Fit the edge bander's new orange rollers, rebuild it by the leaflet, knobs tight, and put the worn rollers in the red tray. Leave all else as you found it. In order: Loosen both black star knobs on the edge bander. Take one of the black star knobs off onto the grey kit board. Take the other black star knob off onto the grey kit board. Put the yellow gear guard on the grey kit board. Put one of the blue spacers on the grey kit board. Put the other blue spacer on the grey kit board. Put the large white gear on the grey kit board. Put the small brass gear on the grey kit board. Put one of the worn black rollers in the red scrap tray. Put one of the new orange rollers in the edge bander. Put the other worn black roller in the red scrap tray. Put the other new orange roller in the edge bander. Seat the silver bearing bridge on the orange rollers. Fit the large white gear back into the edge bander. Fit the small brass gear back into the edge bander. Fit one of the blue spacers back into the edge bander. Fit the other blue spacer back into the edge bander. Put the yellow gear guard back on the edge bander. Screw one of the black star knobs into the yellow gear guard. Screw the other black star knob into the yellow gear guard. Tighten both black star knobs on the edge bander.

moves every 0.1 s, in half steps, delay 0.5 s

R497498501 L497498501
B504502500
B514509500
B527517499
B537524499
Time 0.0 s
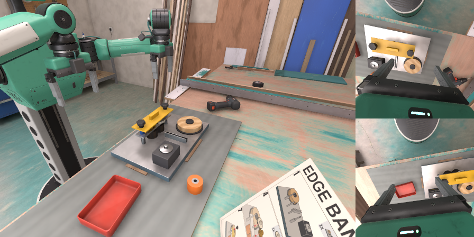C531 R421559378499600500547500588110e362531311 L484560444500600500548501588110e471539529

B544527499
B546529499
B542526499
B534521499
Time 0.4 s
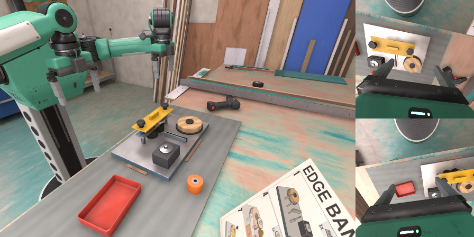C531 R426559378500600500548500588110e369531311 L489559444500600500548500588110e478539529

B521513500
hold
hold
hold
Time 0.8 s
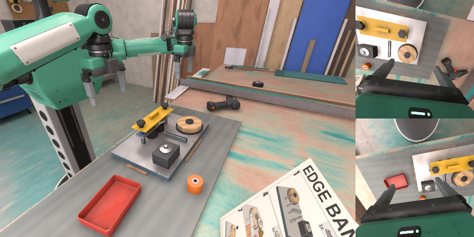C531 R449559379499600500548501588110e390531313 L512560445499600500548501588110e499539530

hold
hold
hold
hold
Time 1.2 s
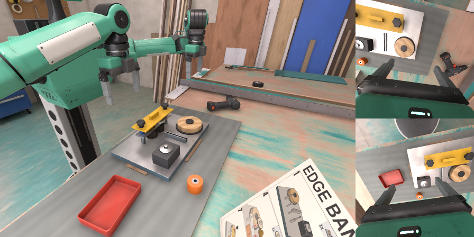C531 R454559379499600500548501588110e396531313 L517559445499600500548501588110e506539531

hold
L480506498501518498460e498484503
L465516493501534498460e496472511
L446526489500542500460e495466509
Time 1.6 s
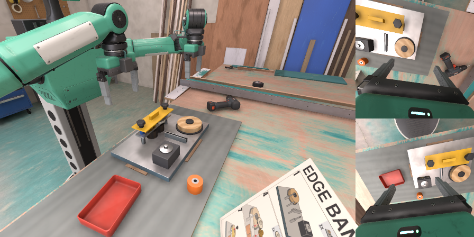C531 R455559379499600500548501588110e396531313 L518560445499600500548501588110e506539530

L432530486500544500476e496470507
L420538486500544500500e500490496
L414544485500542500500e504510489
L415550483499542502500
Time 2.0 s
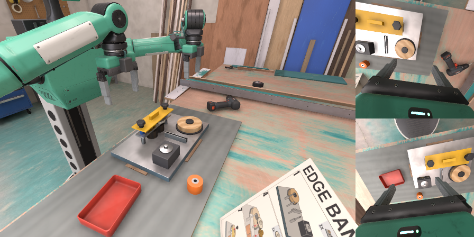C531 R455559379499600500548500588110e396531313 L514561444500600500558500581076e505536532

L418552482499542502500
L431548488500542500500
L447544492500542500500
L468536495500532500500
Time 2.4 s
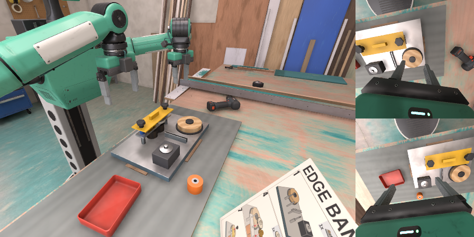C531 R454559379499600500548500588110e396531313 L499569441501600500580499560052e505533532

L483530497499522502500
L494520499
L497514501500504500500
L497506501
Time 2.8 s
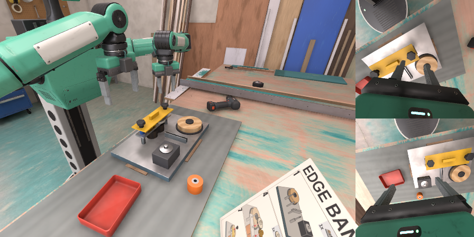C531 R455559379499600500548500588110e396531313 L485580438501600500595499532052e506538527

L497504501
hold
hold
hold
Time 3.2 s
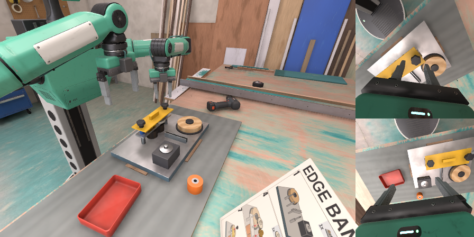C531 R455559379499600500548500588110e396531313 L483585438500600500597500523052e506541527

hold
hold
L497496501
hold
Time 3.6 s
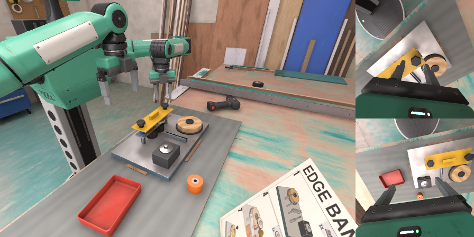C531 R455559379499600500548500588110e396531313 L483586438500600500597500522052e506541527

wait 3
R498500503502502501500
R497502510504504500500
R495504516508508502500
R494506522512512503500
R496506528516516505500e502504501
R494506534518520506500e502504501
R493506540521524508500e502508501
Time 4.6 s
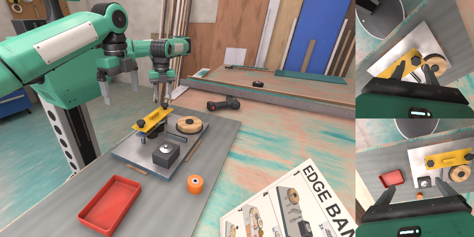C531 R455559380499600501549500587110e396532313 L483586438500600500597500523052e506541527

R492506546524526510500e501518498
R490504550527530513500e501518498
R488500556531536518500e499518497
R487498562534540522500e498522496
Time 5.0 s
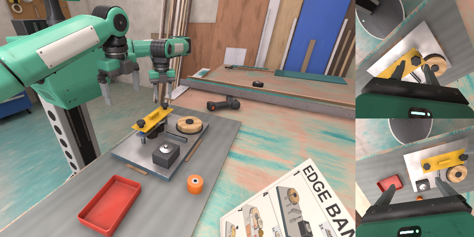C531 R454561384497599510557494582110e396533313 L483586438500600500597500523052e506541527

R488492565535542527500e499524497
R490486566537544533500e499524497
R491478567538548538500e498522496
R491472567538550545500e498524499 Le500496500
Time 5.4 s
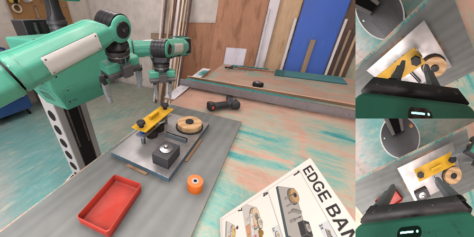C531 R452562394492596528573486567110e396536313 L483586438500600500597500523052e506541527

R494466566541552554500e499528497
R499460562541554561500e498530499
R506450557542554568500e497528498
R510448550544552576500e497532501 L497498501
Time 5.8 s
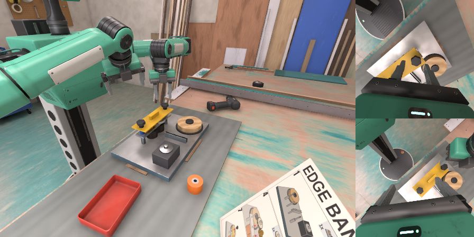C531 R450560408487583554593491537110e396540312 L483586438500600500597500523052e506541527

R519444543544550583500
R529442533545548591500
R537444524545544598500
R546446513546540603500
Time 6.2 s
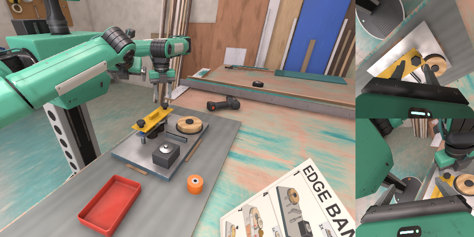C531 R450553421484558580597525501110e396545312 L483586438500600500597500523052e506540527

R556452503546536608500e496536500
R565462491550534612500e496540502
R571472481553530616500e493538500
R576484472555526617500e491530499
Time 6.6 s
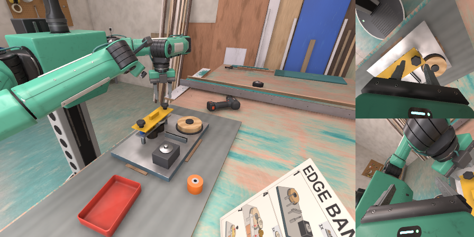C531 R455541429492521597559580488110e395550312 L483586438500600500597500522052e506540527

R577502466557522616500e494534503
R578518462561520618500e492536502
R576536456565518619500
R573548457566518614500
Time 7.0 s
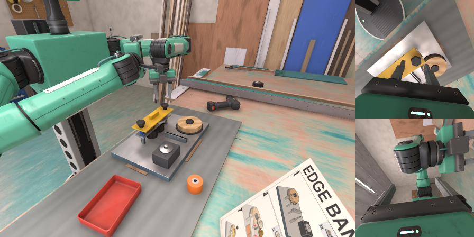C531 R468532429514489598483598514110e394557312 L483586438500600500597500523052e506540527

R575544463559522606500
R573536473551528596500
R565538480542532591500e531470511
R549552482537534591500
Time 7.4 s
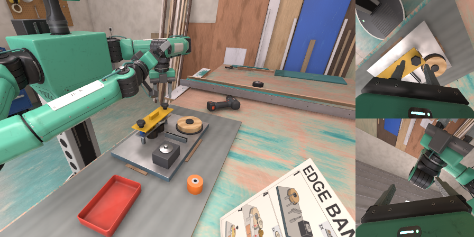C531 R484534422546476586423538552110e392563312 L483586438500600500597500523052e506540527

R532560481534534589500
R510570483530534587500e524456507
R493572484525536584500e522452506
R478570487520536581500e523456509
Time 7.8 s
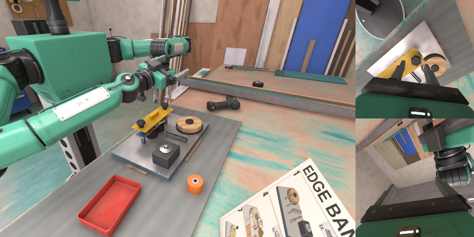C531 R500543415574490567436456563110e395562314 L483586438500600500597500523052e506540527

R463568488516536576500e522456510
R450564487511536573500e518460508
R441556486505534568500e519464511
R434548487502532564500e519468511
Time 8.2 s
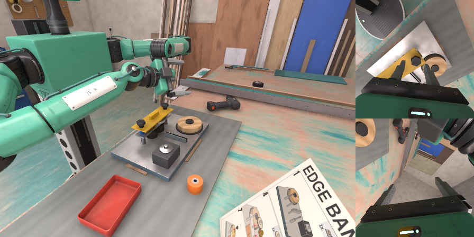C531 R506557411582529549495417556110e400553315 L483586438500600500597500522052e506540527

R428538484498532559500e515468511 Le500496500
R426530485494530554500e515472511
R427522486493528549500e513476510
R430512485491524543500e513474510 Le498506499
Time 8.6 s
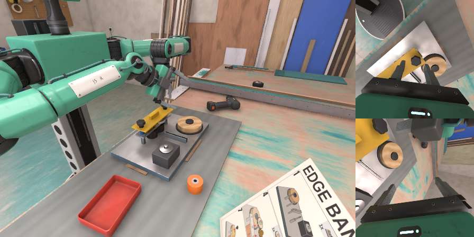C531 R498572408566566534553426541110e404545317 L483586438500600500597500523052e506541527

R435510485489522540500
R439504485489520535500
R447498488489516531500
R454496487489514526500
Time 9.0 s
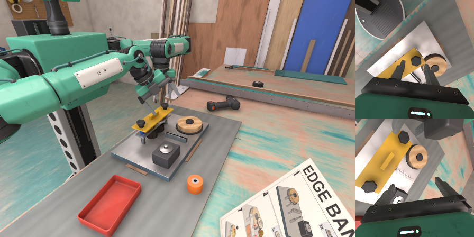C531 R484580405540589520586456526110e407539319 L483586438500600500597500523052e506539527

R460494489491512520500
R468494491493508517500
R473494494495506513500
R484496495496504507500
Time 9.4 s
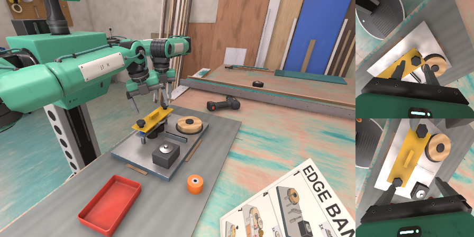C531 R469581401514599507598485512110e408534321 L483586438500600500597500523052e506540527

R492498498498502503500
R496498500
hold
hold
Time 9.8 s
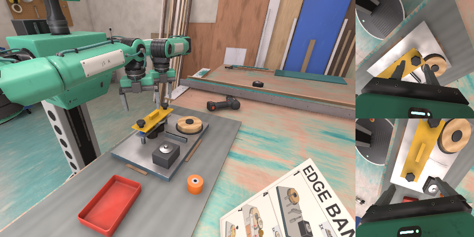C531 R463581399502600502600498507110e409531322 L483586438500600500597500523052e506540527

hold
hold
hold
R497498501
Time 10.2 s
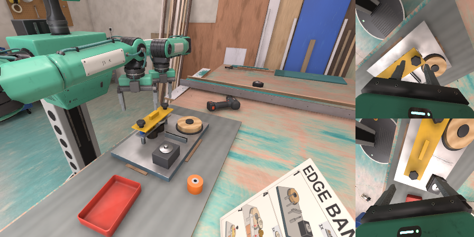C531 R462580398500600500600500505110e409531322 L483586438500600500597500522052e506540527

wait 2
R492510502498510499460 L503510499500530500500
R491524504498520499460 L505522499500556500500
R492540502498516499460 L503532499500546500500
R497548501500506500474 L498534499
R497548501 L498530499
R497542501 L498524499
R498532499 L497516501
R498524499 L497510501
